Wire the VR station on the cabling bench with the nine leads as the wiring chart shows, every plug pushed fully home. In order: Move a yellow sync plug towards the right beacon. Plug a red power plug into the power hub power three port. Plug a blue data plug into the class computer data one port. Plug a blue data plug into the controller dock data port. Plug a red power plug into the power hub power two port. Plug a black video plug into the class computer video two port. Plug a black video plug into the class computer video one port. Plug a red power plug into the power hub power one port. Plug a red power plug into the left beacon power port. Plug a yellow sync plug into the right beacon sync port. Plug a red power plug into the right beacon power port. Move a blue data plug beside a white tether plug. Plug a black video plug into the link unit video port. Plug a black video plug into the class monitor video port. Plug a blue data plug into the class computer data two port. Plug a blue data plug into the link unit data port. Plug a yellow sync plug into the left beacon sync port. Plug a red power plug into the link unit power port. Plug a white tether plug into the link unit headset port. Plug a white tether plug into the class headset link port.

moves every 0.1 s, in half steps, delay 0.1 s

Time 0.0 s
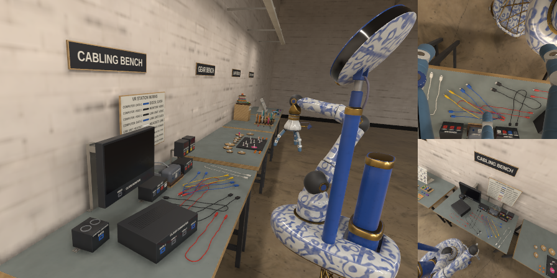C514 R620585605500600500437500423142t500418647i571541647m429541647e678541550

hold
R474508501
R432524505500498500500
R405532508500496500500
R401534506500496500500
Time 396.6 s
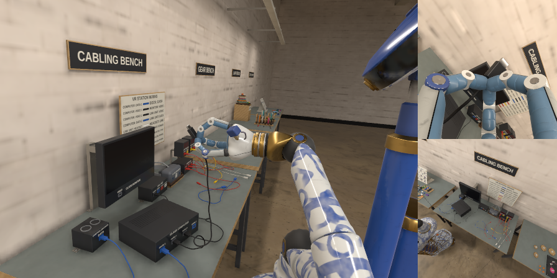C514 R493535413405504531525450583000t500492633i505504631m493507634e559581329

B513545499
B512540499
B511535500
B509529500
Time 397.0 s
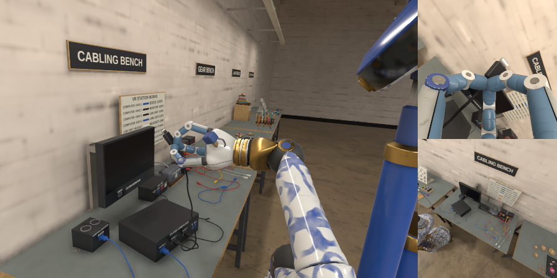C514 R481535396405504531525450583000t500492633i505504631m493507634e547581312

B507523500
B505517500
B503511500
hold
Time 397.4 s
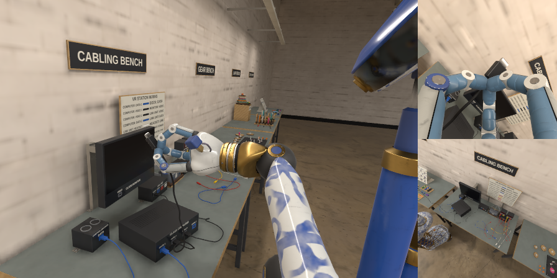C514 R474535387405504531525450583000t500492633i505504631m493507634e541581303

hold
hold
hold
hold
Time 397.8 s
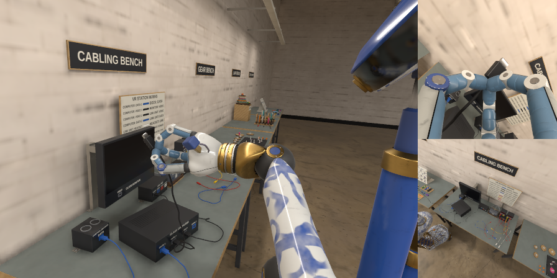C514 R473535386405504531525450583000t500492633i505504631m493507634e540581302

hold
R506504527499500496500
R511510554498500491500
R517514579495502488500e492428536
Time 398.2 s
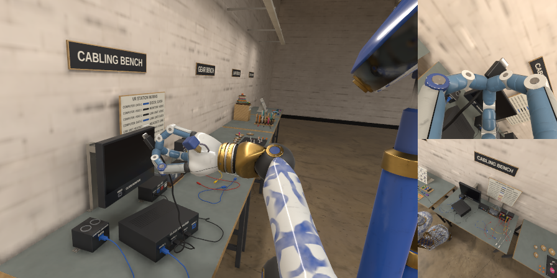C514 R474535388405505531524450583000t500492633i505504631m493507634e540578303

R519516593496502487500e486418547
R519516599495502486500e490412558
R520516600494504484500e492414566
R523516600495504486500e495418572
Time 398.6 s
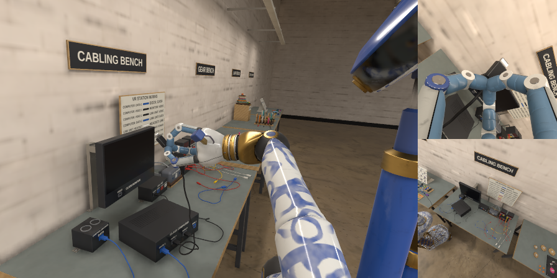C514 R477539408406515531520450584000t500492633i505504631m493507634e539560313

R522518599495502486500e496424576
R519520599495502486500e496432582
R514522600497504484500e498438585
R510526598497504484500e502444587
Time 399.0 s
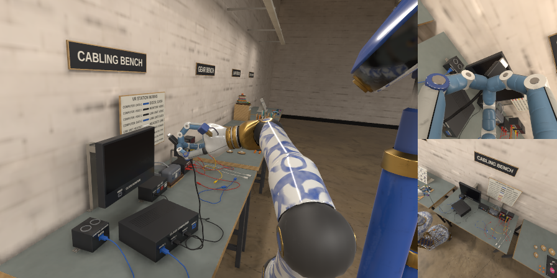C514 R482543430409527531515451586000t500492633i505504631m493507634e538543330

R505532598495504486500e507452588
R495538593495504486500e508460587
R488546589495504486500e511466584
R476554581495504486500e514472581
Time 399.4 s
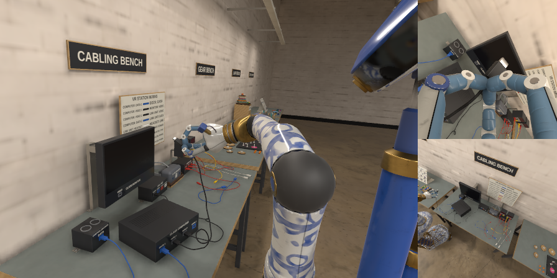C514 R482552454414540531510453588000t500492633i505504631m493507634e540530355

R466560573495504486500e514480579
R456564561495504486500
R446568548497504484500
R440570538497504484500
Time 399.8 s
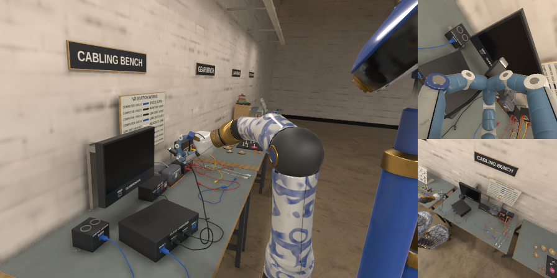C514 R475564468418549531507456589000t500492633i505503631m493507634e543526369

R436572531495504486500
R435574529495504486500i475485471
R436572531495504486500
R436572533495502486500
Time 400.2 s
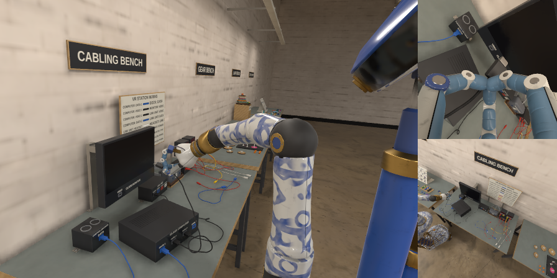C514 R460583477426561529503459591000t500493633i505503631m494507634e548526394

R437570535496502487500
R441572539496504487500
R444574542497504484500
R446574548497504484500
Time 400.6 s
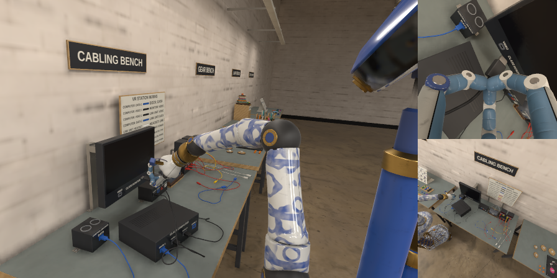C514 R449598484432568528500462593000t500493633i505503631m494507634e546531410

R451572550495504486500
R452570551495502486500
R450568553496502487500
R448556547498504489500
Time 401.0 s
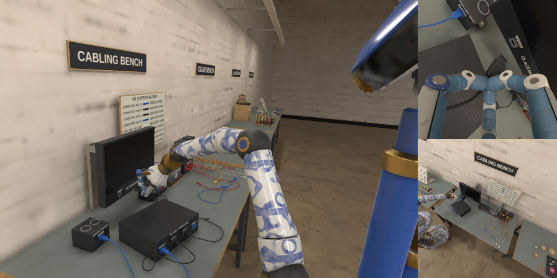C514 R438615495442577525497466594000t500493633i505503631m494507635e532542426

R448542538496504490500
R453526526499502493500
R465512515
R480500505
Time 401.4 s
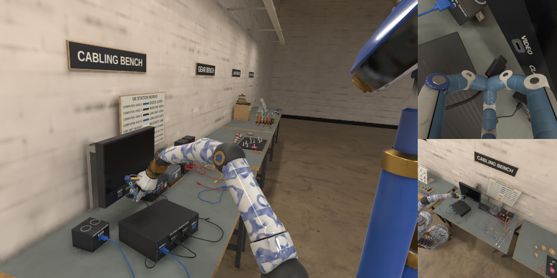C514 R427626504448582524495470595000t500493633i505504631m494507635e518554434

hold
hold
R500498500
R500500500499502501500
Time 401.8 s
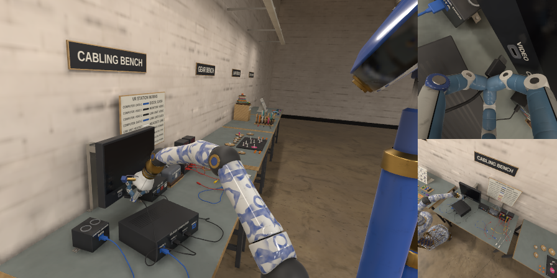C514 R425626504448582524496469595000t500493633i505504631m494507635e515556435

R497502500497508505500
R496502501494516508500
R493502501492520510500
R493504501494518511500
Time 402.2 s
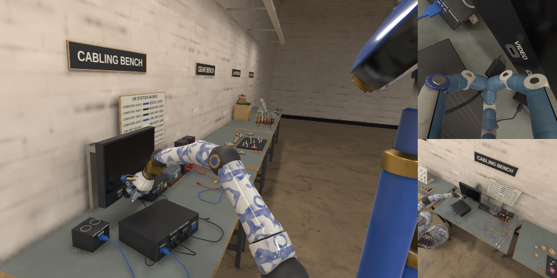C514 R424626504447581526503471596000t500493633i505504631m494507635e515556434

R493502504
R490500504499504501500
R490500504500502500500
hold
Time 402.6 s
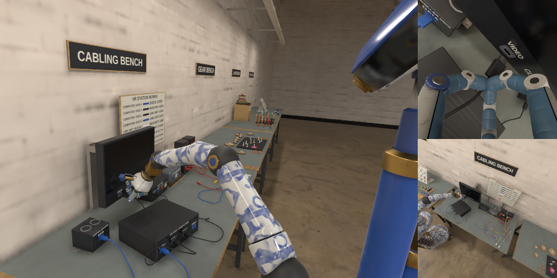C514 R422627505446579528513475596000t500493633i505504631m494507635e514556434

hold
R501500499
hold
hold
R496500501
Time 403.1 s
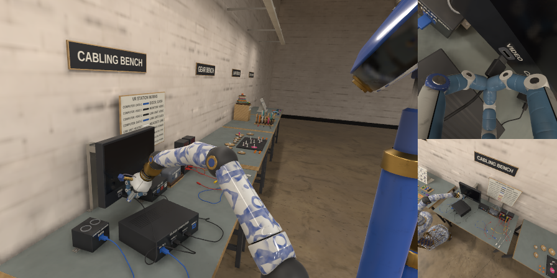C514 R422627505446579528513475596000t500493633i505504631m494507635e514557434

R490502504501498501500
R488502505
R490500504
R490500501
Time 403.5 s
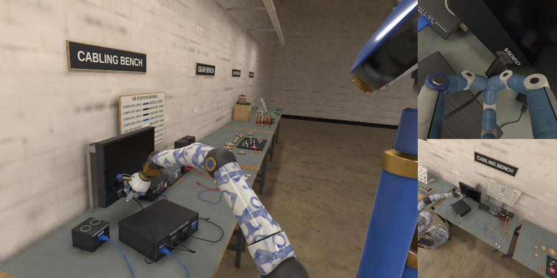C514 R420627506445579528512474596000t500493633i505504631m494507635e513558435

R490500504
hold
hold
R493500501
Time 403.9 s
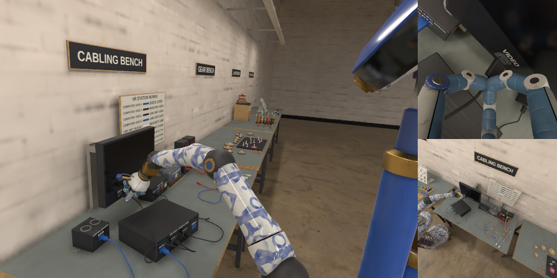C514 R419627506445579528512474596000t500493633i505503631m494507635e512559435

hold
R493500501
R489500502
R486500502
R483500502
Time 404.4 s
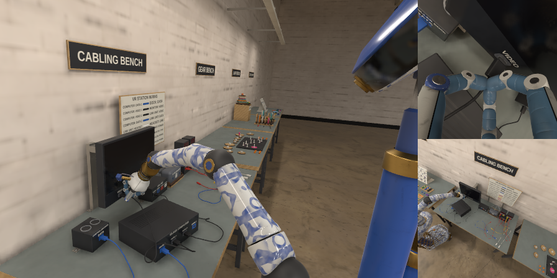C514 R419627506445579528512474596000t500493633i505503631m494507635e511559435

R480500505
hold
R489500502500500503500
hold
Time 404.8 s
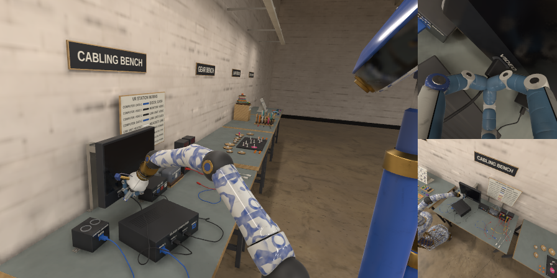C514 R418627507445579528512474596000t500493633i505503631m494507634e510560435

hold
R497500500
R503500497
R503500497
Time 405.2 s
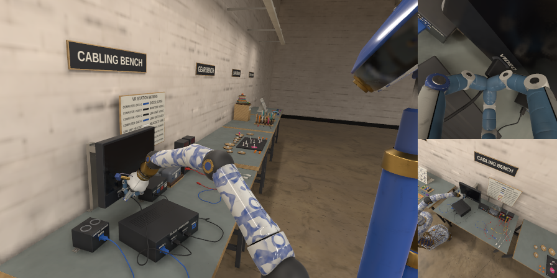C514 R418627507445578528512474596000t500493633i506504631m494507635e511560435

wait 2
R500500500t500520481i477486474m525482468
R496500501t500508491i489493488m513489483
R497498500t500493499i505503499m496499495
R501494499t500487501i512507502m489503498
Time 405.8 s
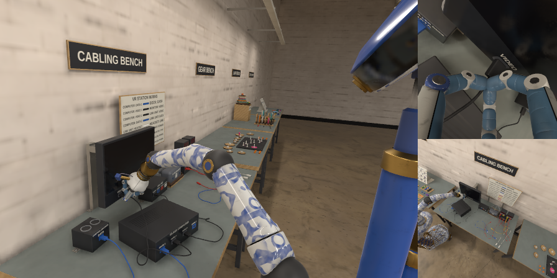C514 R418627507445578528512475596000t500492633i505503631m494507634e511560435

R515478492t500487501i513508503m488504499
R530458486t500493501i509505503m491504502
R541452482t500499499i503502500m496501501
R545456481m500500501
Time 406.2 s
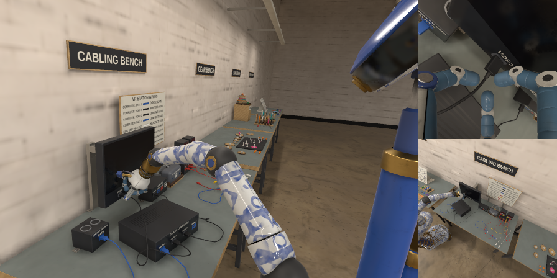C514 R421622505444578528512474596024t500479633i517510633m483510632e514555433

R541472482
R533490486
R519500494i500500501
R506500497499500499500
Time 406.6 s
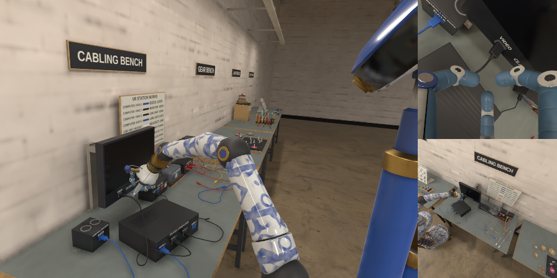C514 R430616502444578528512474596024t500480632i517510632m483510633e522547429

R500500500
hold
hold
B500499500
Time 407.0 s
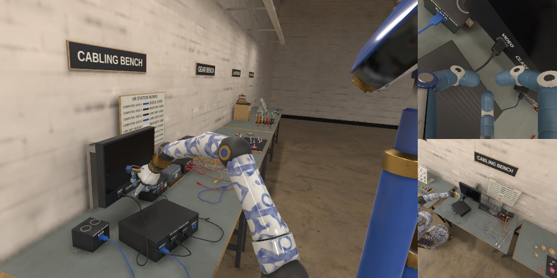C514 R430616501445579528512474596024t500480632i517510633m483510633e522547429

B499495500
B498491500
B497488500
B496485500
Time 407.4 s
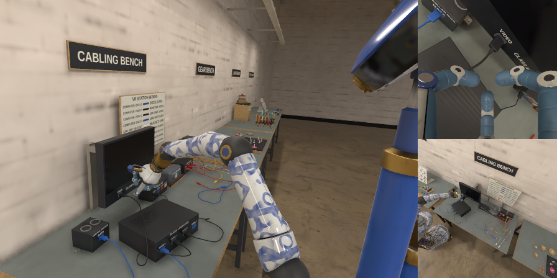C514 R432616504445579528512474596024t500480632i517510633m483510633e523547430

B495481500
B494477500
B494474501
B493472501
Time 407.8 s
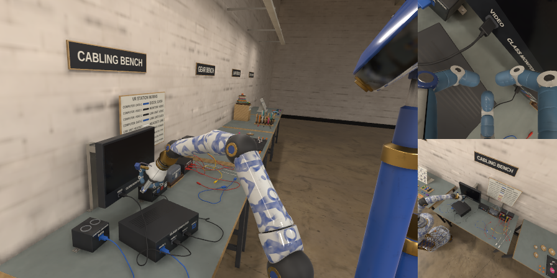C514 R437616511445579528512474596024t500480632i517510633m483510633e528547437

B492469500
B491466500
B491463500
B490460501
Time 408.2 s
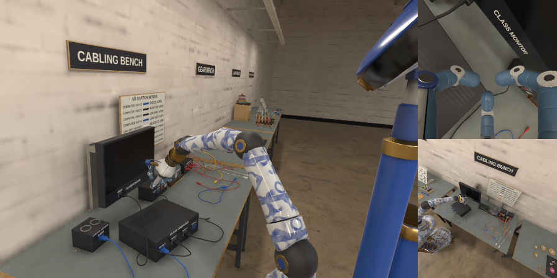C514 R445616524445579528512474596024t500480632i517510633m483510633e535547449

B490458501
B489456500
B489455500
B488453501
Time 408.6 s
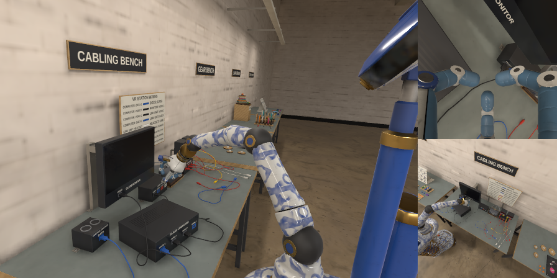C514 R455616540445579528512474596024t500480632i517510633m483510633e545547465

B488451501
B488450500
B487450500
B487449501
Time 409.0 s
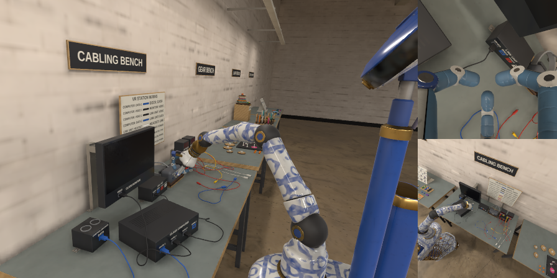C514 R467616559445579528512475596024t500480632i517510633m483510633e557547484

B487448501
B487448501
B487449500
B488449500
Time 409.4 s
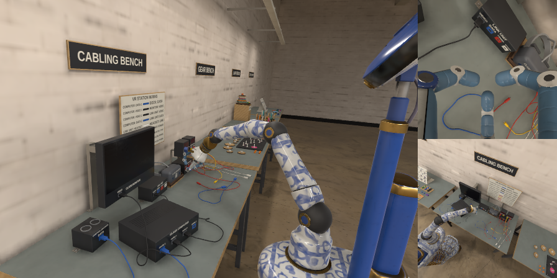C514 R481616580445579528512474596024t500480632i517510633m483510633e573547508

B488449501
B488450501
B488451500
B488453500
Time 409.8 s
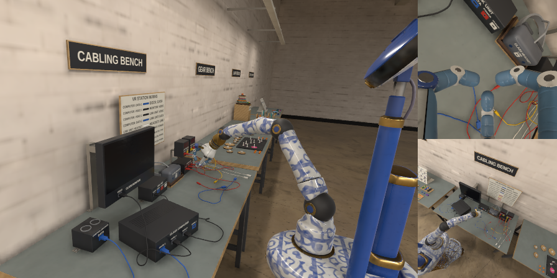C514 R491616597445579527511475596024t500480632i517510633m483510633e582547523

B488454501
B489456501
B490458500
B490461500
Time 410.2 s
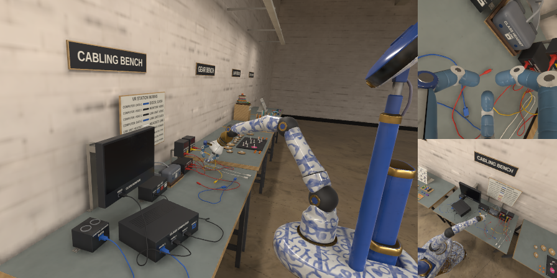C514 R502616614444579527511475596024t500480632i517510633m483510633e593547540

B490463501
B491465501
B492468500
B493471500
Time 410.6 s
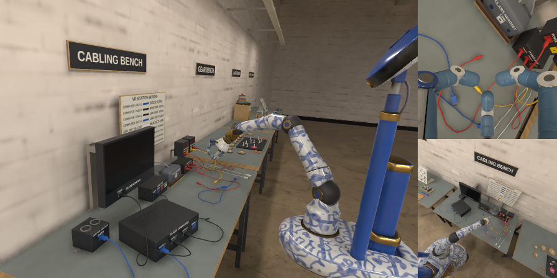C514 R512616630444579527511475596024t500480632i517510633m483510633e604547558

B494474500
B495478500
B495481500
B496484500
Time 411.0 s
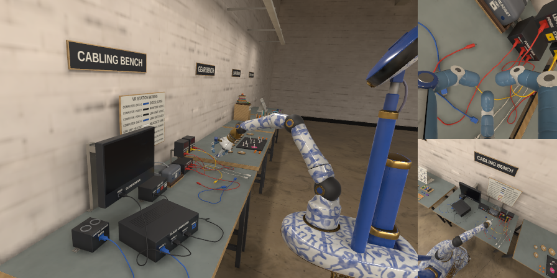C514 R517616637444579527511475596024t500480632i517510633m483510633e608547565

B497487500
B498491501
B499495501
hold
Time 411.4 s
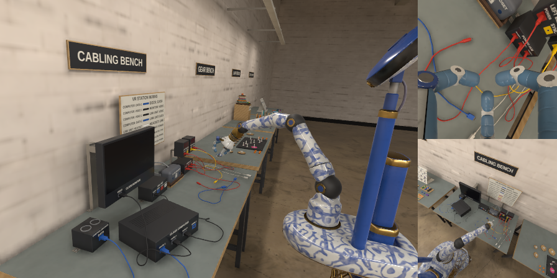C514 R519616642444579527511475596024t500480632i517510633m483510633e612547570

hold
hold
R508508503500510500500
R519520507499520499500
R526528509500528497500
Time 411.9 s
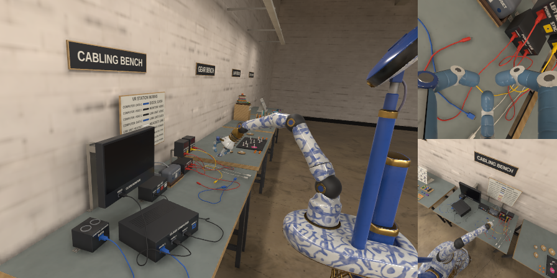C514 R520617642445579529514475596024t500480632i517510633m483510633e611547570

R532534512500534497500
R535536512500538497500
R535536512500538497500
R535536512500538494500
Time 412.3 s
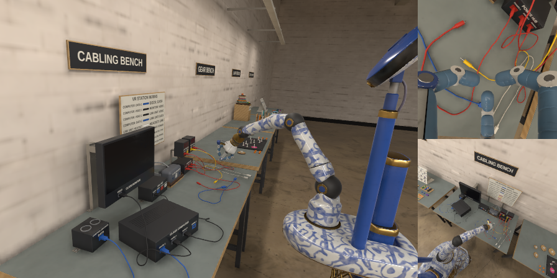C514 R527624645455580540536475590024t500480632i517510633m483510633e608545564

R535536515499538496500
R533536513500538497500
R533536513499538496500
R533536513499538496500
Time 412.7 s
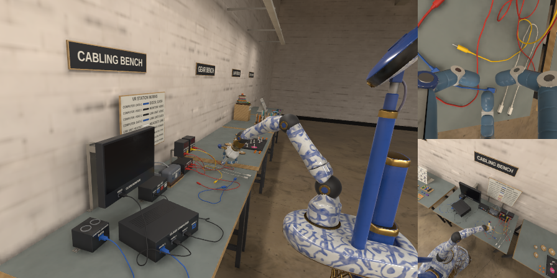C514 R535632648469581550559475576024t500480632i517510633m483510633e599546559

R533536513499538496500
R533536513499538496500
R533536513499538496500
R533538513500538497500
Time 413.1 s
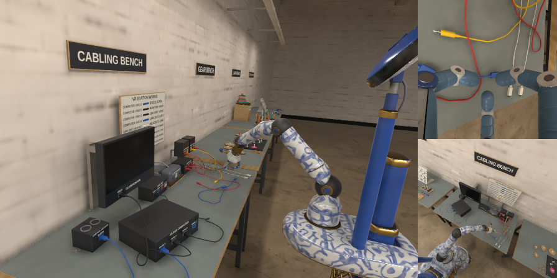C514 R543640651487582555578474557024t500480632i517510633m483510633e590552555

R535538515499538499500
R533536516497536497500
R530536516497536497500
R523536514499534499500
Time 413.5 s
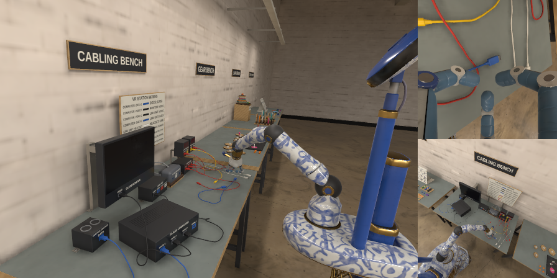C514 R551648655504583555591474533024t500480632i517510633m483510633e582561555

R516534512499528499500
R511530509499520499500
R505524506500512500500
R501512504
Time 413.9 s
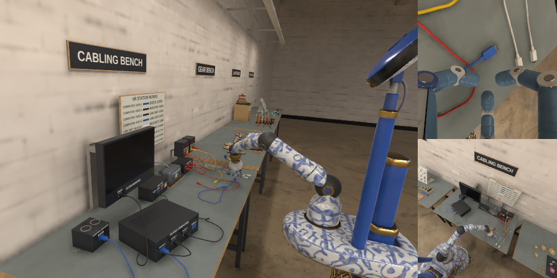C514 R555656658517584552595473513024t500480632i517510633m483510633e576571558

hold
hold
hold
R500508508499502499500
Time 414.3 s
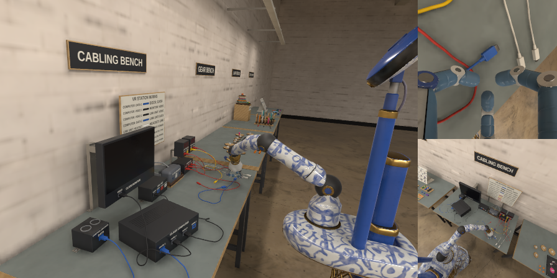C514 R555657658517584552596473512024t500480632i517510633m483510633e576572559

R499514520
R497520530500502500500
R497522532501502501500
R496524528501502501500
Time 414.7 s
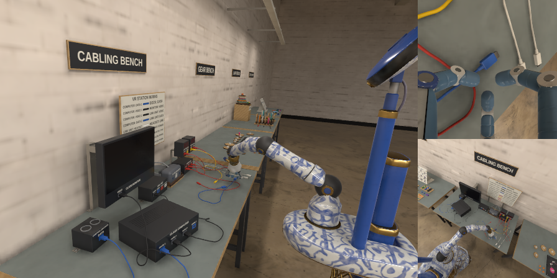C514 R554661664519584551596473510024t500480632i517510633m483510633e576578564

R496524520
R499520511500502500500
R500516503
R500516500
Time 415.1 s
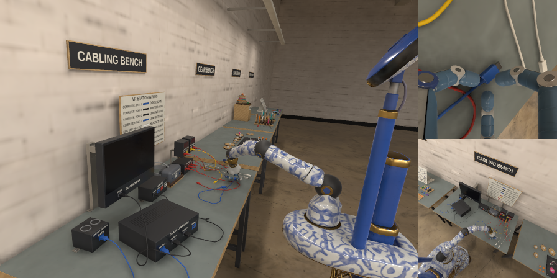C514 R554666666519584550596473509024t500480632i517510633m483510633e576583567

R500516500
R500514500
R500510500
Rt500499501
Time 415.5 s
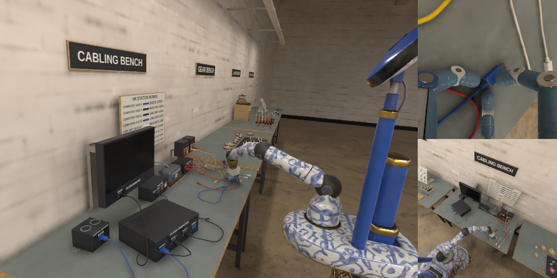C514 R554668666519584551596473509023t500481632i517510633m484510633e575584567

R501510499m499499500
hold
Rt500498502
Rt500502501i497498499m501498500
R501506499t500504501i495497500m503497501
R501502499t500505501
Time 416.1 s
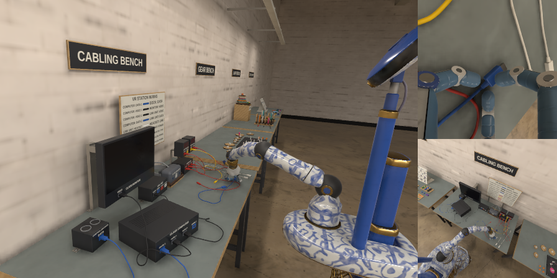C514 R554668666518584551596474509021t500482632i516509633m484510632e576584568

Rt500504500i496497500m504497500
R501502501t500504500i495497500m504497500
Rt500504500i495497500m504497500
Rt500504500i495497500m504497500
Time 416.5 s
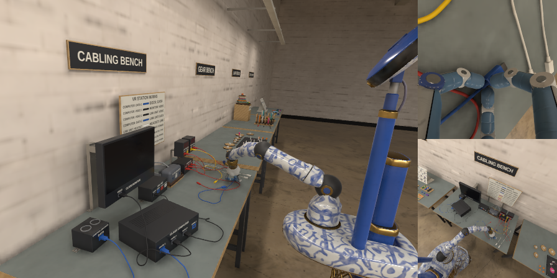C514 R554668666519584551596473509009t500488633i511506633m489507633e575584567

Rt500500499i498499499m501499499
R501500501t500502497i496498496m504497496
R501496501t500503496i495497495m505497495
R500488500t500504498i496498497
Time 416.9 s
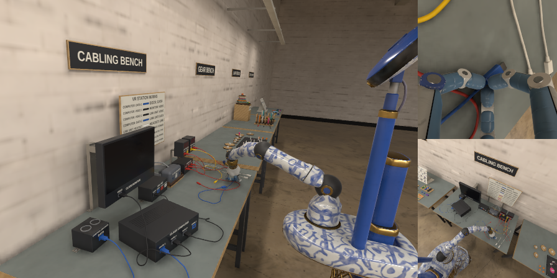C514 R554668666519584551596473509005t500488632i508504631m491506632e575584567

R500478500i497498499m504497498
R500472500i498499500
R500472500i498499499m504497497
R500476500t500503498i498499499
